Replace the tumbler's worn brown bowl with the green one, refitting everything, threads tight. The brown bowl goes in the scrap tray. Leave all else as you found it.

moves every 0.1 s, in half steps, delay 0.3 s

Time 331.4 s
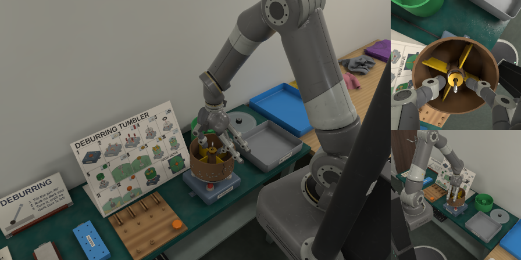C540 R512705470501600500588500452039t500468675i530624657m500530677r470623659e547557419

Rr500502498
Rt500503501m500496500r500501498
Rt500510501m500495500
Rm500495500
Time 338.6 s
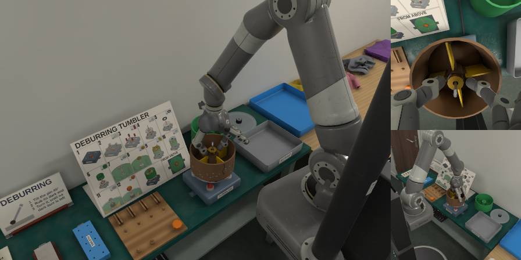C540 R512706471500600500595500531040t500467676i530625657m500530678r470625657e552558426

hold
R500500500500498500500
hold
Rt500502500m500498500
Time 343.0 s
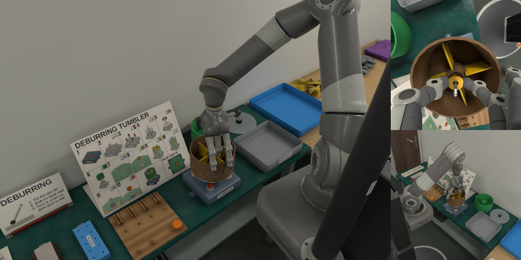C540 R512706470500600500531500405023t500475675i530595676m500522677r470595676e583569453

R502500499500510500500t500499500m500501500
R500500500500520500500t500498500m500502500
R500502500500552500500t500497500m500503500
R500502500500586500500t500497500m500504500
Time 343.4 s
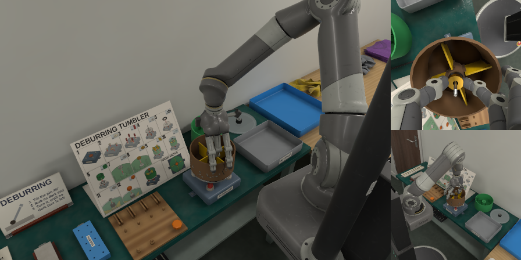C540 R512706470500600500528500404025t500474675i530595676m500522677r470595676e583569453

R499500498500600500500t500495500i500512493m500506500r500512494
R497498499500602500500t500495500i500517491m500506500r500519490e478486483
R498498501500604500500t500497500i500517490m500503500r500519489
R501500502500606500500i500516489r500513491
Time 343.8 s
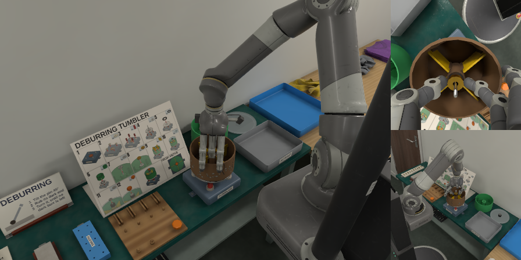C540 R512706470500600500480500402032t500471676i530595676m500526678r470595676e580567450

R500500500500606500500i500513490
R500500500500608500500i500510492r500505496
R501500502500608500500i500506495r500505496
R501500502500606500500r500505496
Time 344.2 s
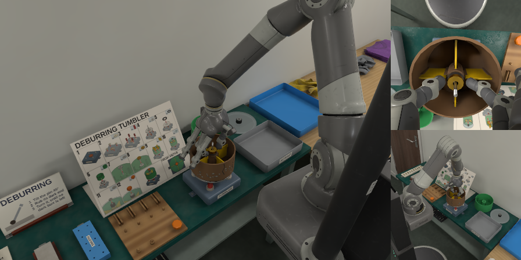C540 R512706470500600500415500448040t500467676i530616664m500530678r470616664e574564446

R500498500500606500500r500505495
R500498500500606500500r500504496
R500500500500606500500r500504496e480494482
R500500500500606500500r500503497
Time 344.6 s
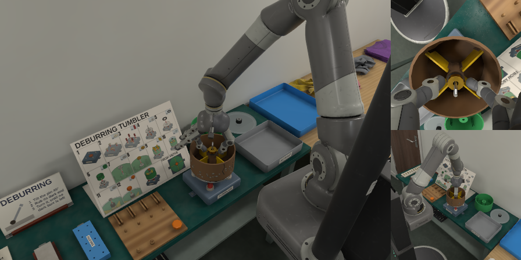C540 R512706471500600500404500528040t500467676i530624657m500530678r470621660e568561440

R500500500500606500500
R500500500500606500500
R500500500500606500500r500503497
R502500499500608500500r500503497
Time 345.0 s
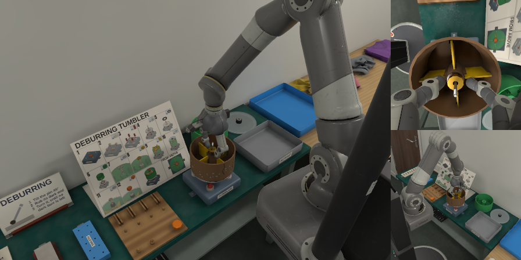C540 R512706471500600500457500590040t500467676i530625657m500530678r470620661e563560436

R502500499500606500500r500503497
R502500499500606500500r500503497
R500500500500606500500r500503497e483498482
R500498500500606500500r500504496
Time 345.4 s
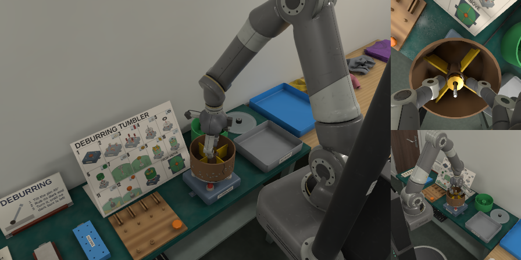C540 R512706471500600500538500592040t500467676i530625657m500530678r470618663e557558431

R500498500500608500500
R499500498502606499500r500506495
R499500498501606497500
R500500500499604498500
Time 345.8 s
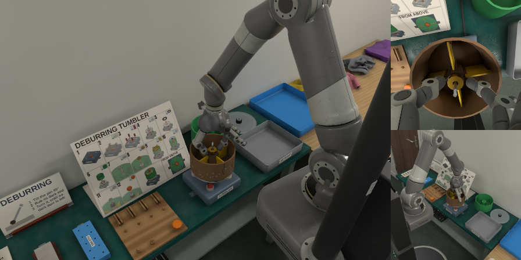C540 R512706471499600500594501534040t500467676i530625657m500530678r470615665e553558426

R500500500500568500500r500505496
R500500500500526500500r500505496
Rr500505496
Rr500504496
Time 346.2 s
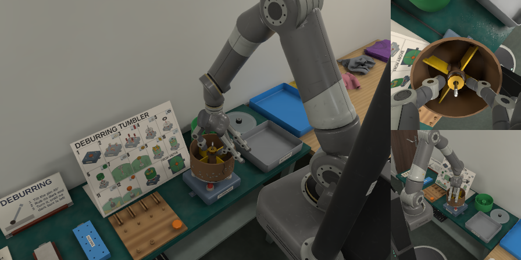C540 R512706471500600500591500457040t500467676i530625657m500530678r470618663e547558421

Rt500502500m500498500r500503497
Rt500510500m500491500
Rt500505499i500498501m500493498r500499500
Rt500501500i500500499m500499500r500501500
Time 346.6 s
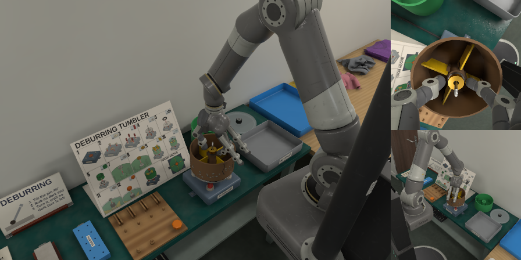C540 R512706471500600500588500453040t500467676i530625657m500530678r470623659e546558421

Rt500502500i500501499m500500501
Rt500510497i500498502m500485495r500498502
Rt500520493i500495504m500470488r500494505
Rt500525490i500493506m500463482r500493506
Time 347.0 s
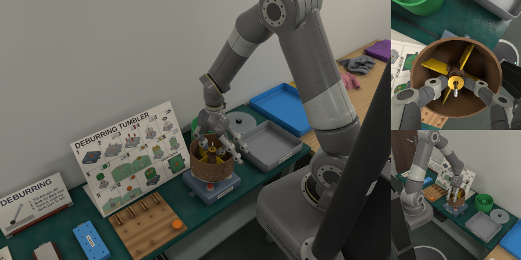C540 R512706471500600500588500453030t500472675i530623658m500525677r470624657e546558421

R500500500500496500500i500492506r500492506
R500498500500464500500i500492506m500465483r500492506
R502498499500424500500t500523491i500492506m500466484r500492506e525496518
R503498501501404502500t500522491i500492505m500467485r500492505
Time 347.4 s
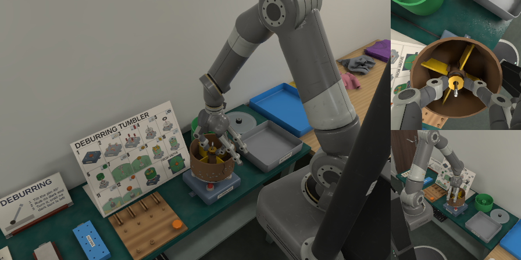C540 R512706471500600500588500453023t500476675i530619662m500522677r470619662e546558421

R503498501501398502500i500492505r500492505
R501498502500398500500t500521492i500492505m500468486r500492505
R501498502500400500500i500492505m500469486r500492505
R501498502500400500500i500492504r500492504
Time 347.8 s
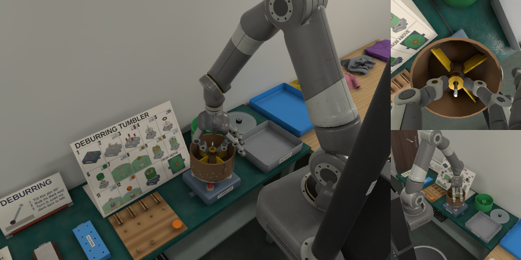C540 R512706471500600500599500510023t500476675i530609669m500522677r470609669e550558424

R501498502500398500500t500520492i500493504r500494503
R501500502498398501500
R500500500498400501500i500496502m500470487r500496502
R500498500500400500500e528504523
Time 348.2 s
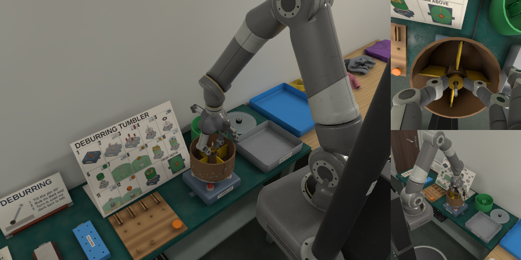C540 R512706471500600500563500578023t500476675i530599674m500522677r470599674e554558428

R498500501500398500500
R498500501500400500500
R498498501500400500500m500471487
R498500501498398501500
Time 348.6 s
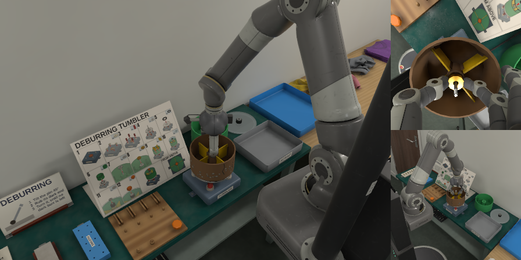C540 R512706471500600500489500599023t500476675i530594677m500522677r470595676e560559432

R500500500498398501500
R500498500500400500500
R499500498500400500500
R499500498500400500500
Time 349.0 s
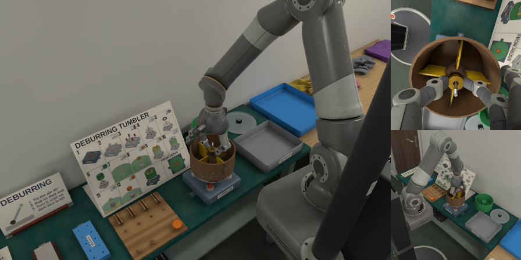C540 R512706471500600500421500562023t500476675i530594677m500522677r470595677e565560437

R499500498500400500500
R499500498499400498500e528514528
R499500498499398498500
R501500497500398500500
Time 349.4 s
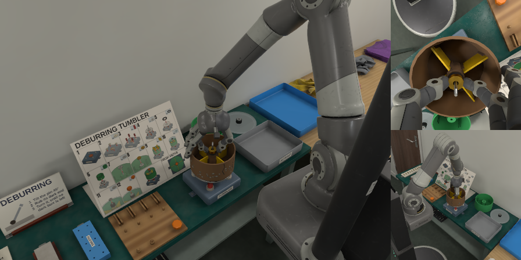C540 R512706471500600500401500488023t500476675i530594677m500522677r470595677e570562441

R501500497500400500500
R501500497500400500500
R502500499500402500500
R502500499500434500500
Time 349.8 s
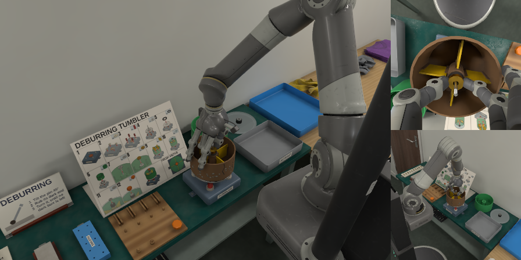C540 R512706471500600500438500421023t500475675i530594677m500522677r470595677e576565447

R502500499500476500500
hold
hold
Rt500512496m500482494
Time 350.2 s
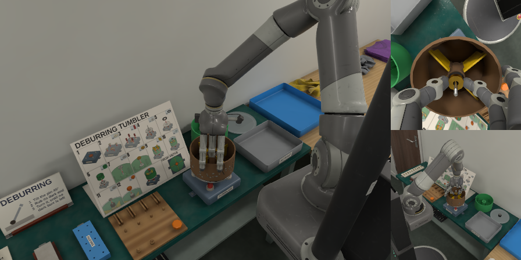C540 R512706471500600500493500400023t500476675i530594677m500522677r470595677e580567450

R502500499499504498500t500502499m500497499
R502500499499510498500t500499500m500501500
R502502499500520500500t500498500m500502500
R499502498500552500500t500497500m500503500
R499500498500588500500t500495500i500506497m500505500r500505497
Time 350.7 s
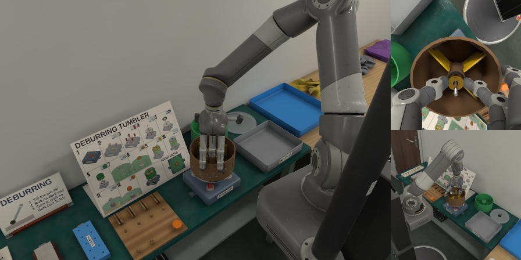C540 R512706471500600500491500400025t500474675i530594677m500523677r470595677e580567451

R498500501500602500500t500495500i500517491m500505500r500517491
R500500500500604500500t500495500i500520488r500520488e480488482
R501498502502606499500t500498501i500519487r500516490
R501500502500608500500i500514489m500501501r500514489
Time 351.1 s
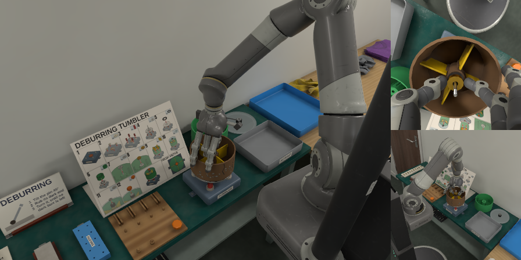C540 R512706470500600500444500417034t500470675i530597675m500527677r470597675e577566448

R498500501500608500500i500510492r500510492
R500500500500608500500i500506495r500508494
R500498500500608500500
R502500499500608500500i500502499
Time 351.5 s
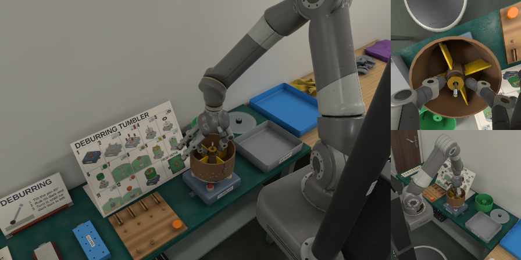C540 R512706471500600500401500485040t500467676i530620661m500530678r470619662e572563443

R500500500500608500500
R500500500500608500500e480494482
R501500502500608500500
R501500502500608500500
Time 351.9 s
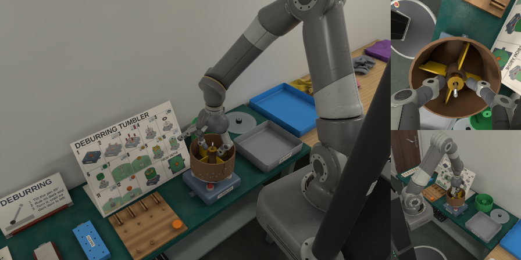C540 R512706471500600500423500564040t500467676i530625657m500530678r470625657e565560438

R500500500500608500500
R499500498500608500500
R502500499502608499500
R502500499501608497500
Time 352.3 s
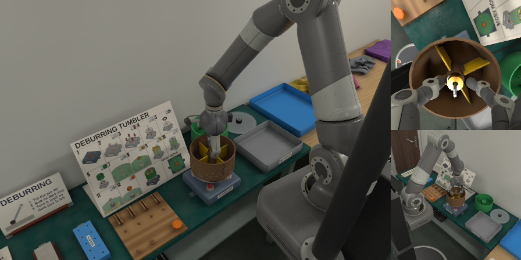C540 R512706471500600500498500600039t500467676i530625657m500530678r470625657e560559433

R500498500500608500500
R500500500500608500500e484498484
R502500499500608500500
R500500500500604500500
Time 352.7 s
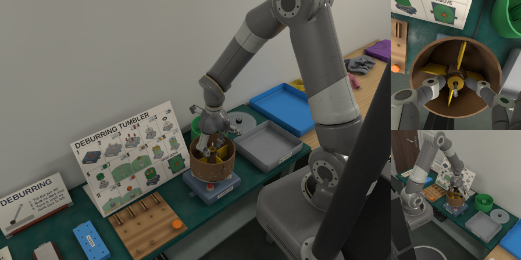C540 R512706471500600500574500568039t500467676i530625657m500530678r470625657e554558428

R497500499500570500500
R499500498502526499500
hold
hold
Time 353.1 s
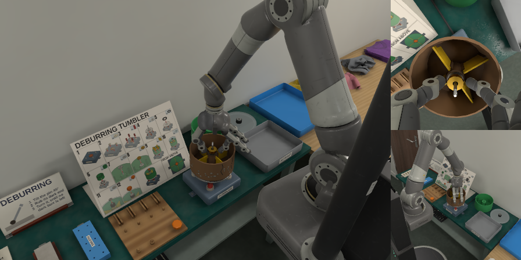C540 R512706471500600500600500495039t500467676i530625657m500530678r470625657e550558424

hold
Rt500502500m500498500
Rt500506500m500494500
hold
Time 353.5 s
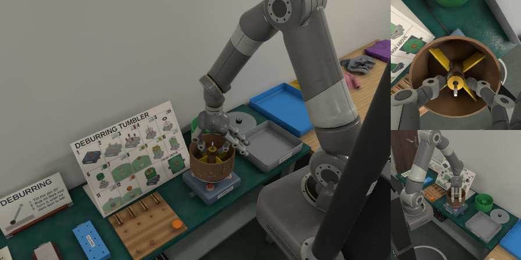C540 R512706470500600500599500490039t500467676i530625657m500530678r470625657e549558423

Rt500506500m500494500
Rt500501499m500498499
Rt500508497i500498501m500489496r500498502
Rt500514495i500495505m500479492r500495505
Rt500520492i500493506m500470487r500492506
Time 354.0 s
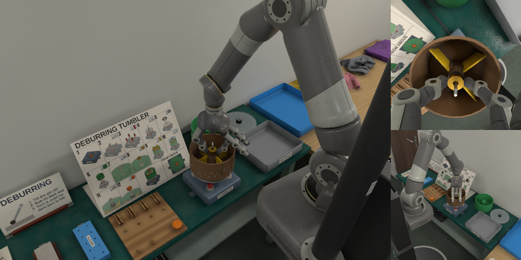C540 R512706470500600500599500490029t500473676i530625657m500524678r470625657e549558423

Rt500521492i500492506m500469486r500492507
R501498502500474500500i500492506r500492506
R501498502500430500500t500520493i500492506m500471487r500492506
R501498502498404501500t500519493i500492505m500472488r500492505
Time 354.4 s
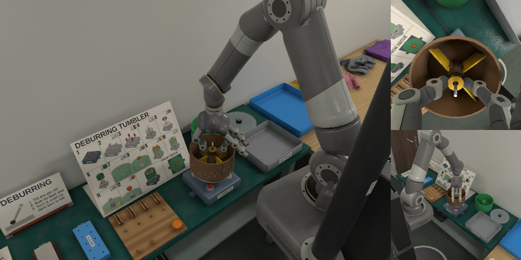C540 R512706470500600500599500490024t500475675i530620661m500522677r470619662e549558423

R501498502498400501500i500492505r500492505
R501498502500400500500t500518493i500492505m500473488r500492505
R500498500500398500500i500492505m500473489r500492504
R498498501500398500500i500492504m500474489e528502523
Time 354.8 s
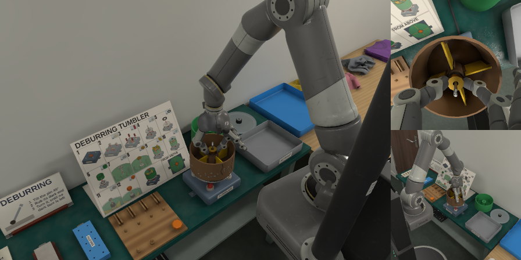C540 R512706471500600500594500535023t500475675i530610668m500522677r470610669e552558426

R498498501498400501500t500517494i500495502r500496502
R500498500498400501500i500497501r500495502
R500498500500398500500i500496502r500495502
R500498500500400500500
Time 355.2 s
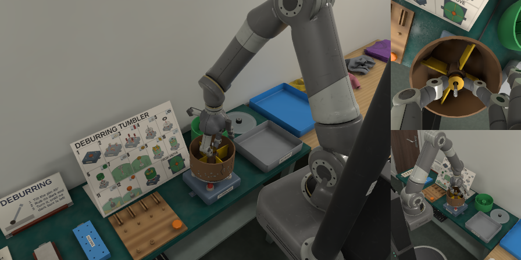C540 R512706471501600500542500591023t500475675i530600674m500522677r470600674e557558430

R500498500498400501500
R499498498498398501500
R499498498500398500500m500475490
R499498498500400500500
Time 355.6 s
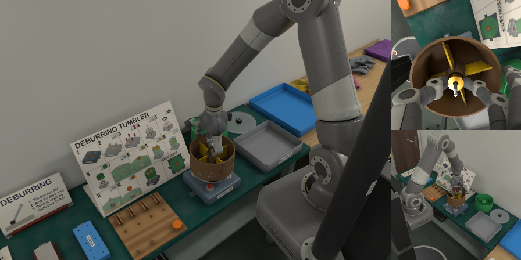C540 R512706471501600500465500594023t500475675i530596676m500522677r470595676e562559434

R499498498500400500500e530510526
R499498498500398500500
R501498497500398500500t500516494
R501498497499400498500
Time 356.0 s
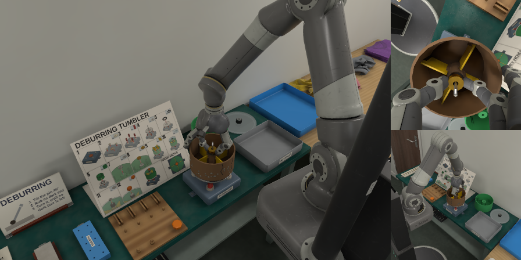C540 R512706471500600500409500541023t500475675i530594677m500522677r470595676e566561439

R501500497499400498500
R501500497500400500500
R501498497500400500500
R502498499499398498500
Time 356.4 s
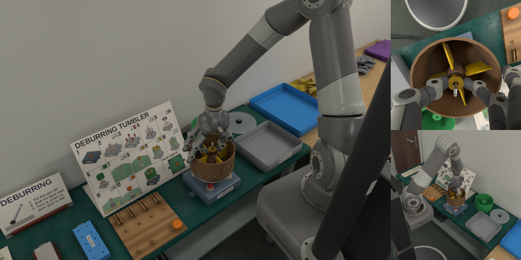C540 R512706471500600500407500464023t500475675i530594677m500522677r470595676e573563444

R502500499499398498500
R503500498500400500500
R503498498500400500500
R502498499500426500500e522516517
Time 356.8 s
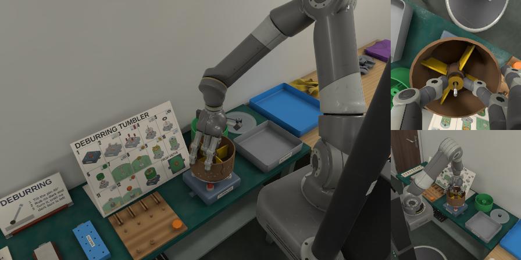C540 R512706471500600500460500408023t500475675i530594677m500522677r470595676e578566449

R503500501500470500500m500476490
R502500499500494500500
R502498499
hold
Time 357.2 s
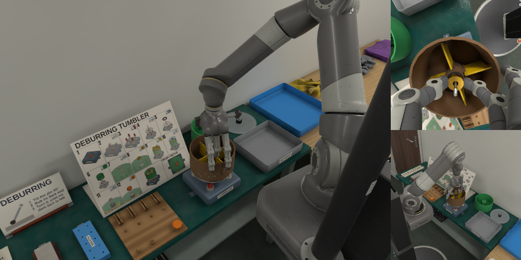C540 R512706470500600500529500404023t500475675i530594677m500522677r470595676e583569453

Rm500477491
R502500499500504500500t500507498m500489497
Rt500499500m500500501
R503500501500508500500t500498500m500501500
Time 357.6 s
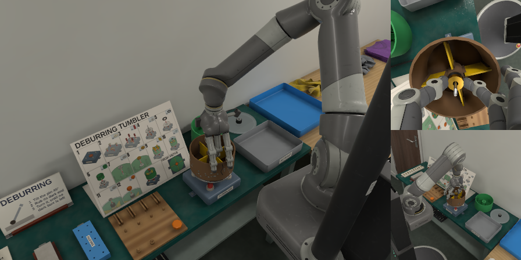C540 R512706470500600500532500405023t500475675i530594677m500522677r470595676e583570453

R503500501500512500500t500498500m500503500
R500500500500538500500t500497499m500504499e477484481
R500500500500576500500t500495500i500510495m500506500r500510495
R497500499500598500500t500494500i500517491r500519489
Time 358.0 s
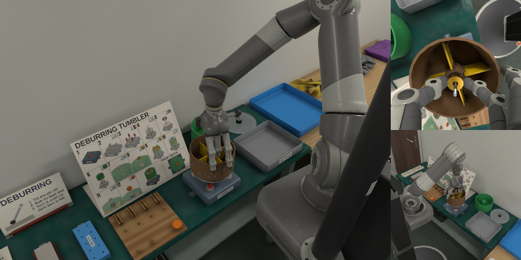C540 R512706470500600500527500404028t500472676i530594677m500523678r470595676e583570453

R498500501500606500500t500497500i500521487m500504500r500520488
R498498501500606500500i500519487m500502500r500518488
R499498498500606500500i500513490r500512491
R500500500500608500500i500508493r500508494
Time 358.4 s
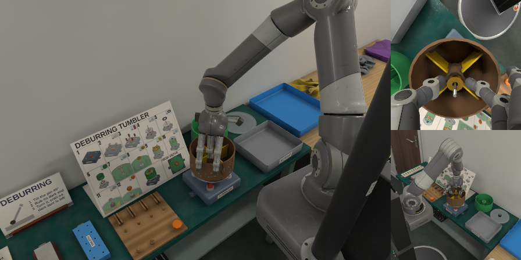C540 R512706470500600500468500405038t500468675i530607671m500529678r470608669e578566449

R501500502500608500500i500503497r500504496
R500500500500608500500i500505496r500502498
R500498500500606500500i500503497
R500500500500606500500i500504496
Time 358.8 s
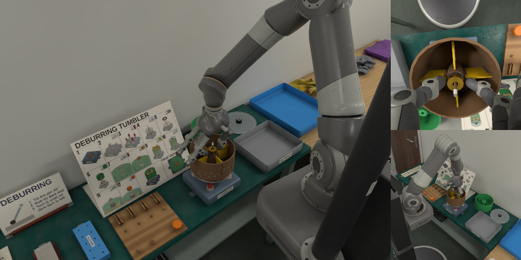C540 R512706471500600500408500460039t500467675i530620661m500530678r470624658e572563443

R501500502500606500500i500502498r500503497
R500500500499606498500r500503497
R500500500500606500500r500503497
R500500500500606500500r500503497
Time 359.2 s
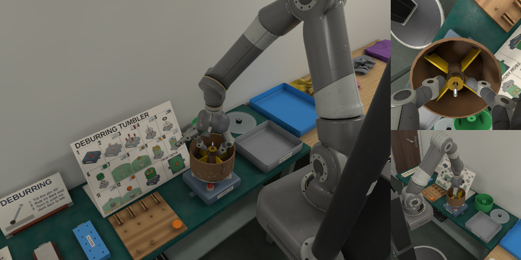C540 R512706471500600500409500542039t500467675i530624658m500530678r470620661e566560438

R502498499500608500500r500503497
R500498500500608500500r500503497
R500500500500606500500r500503497
R500500500500606500500r500504496
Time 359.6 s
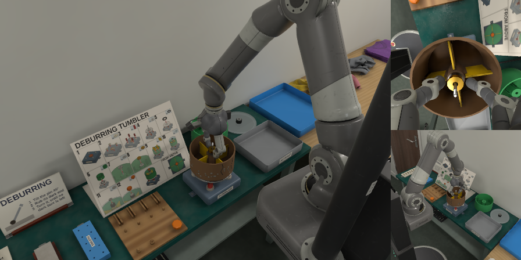C540 R512706471500600500470500595039t500467675i530625657m500530678r470618663e560559433

R502500499500606500500
R502500499502606499500r500506495e481498483
R500500500501606497500
R500500500500608500500
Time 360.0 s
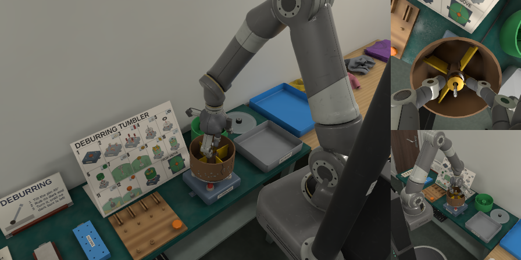C540 R512706471500600500551501586039t500467675i530625657m500530678r470615665e555558428

R499500498500608500500r500505496
R501500497500606500500r500505496
R500500500500606500500r500505496
R500500500500582500500r500504496
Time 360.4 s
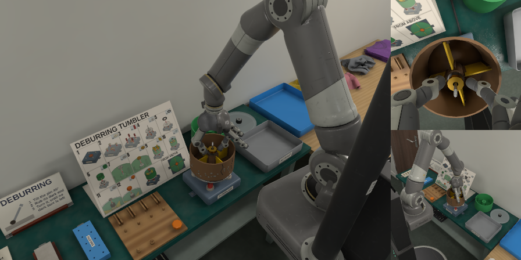C540 R512706471500600500598500519039t500467675i530625657m500530678r470618663e550558424

R500500500500536500500
hold
R500500500
hold
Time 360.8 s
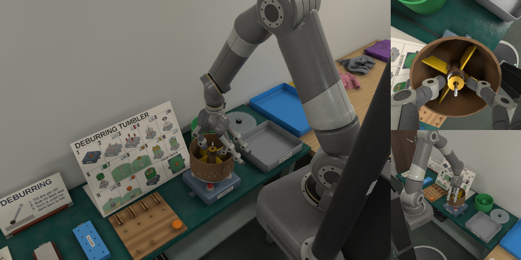C540 R512706471500600500588500453039t500467675i530625657m500530678r470623659e545558419

R499500498500500500500t500507500m500495500
R500500500t500509500
Rt500504500
Rt500504500m500496500
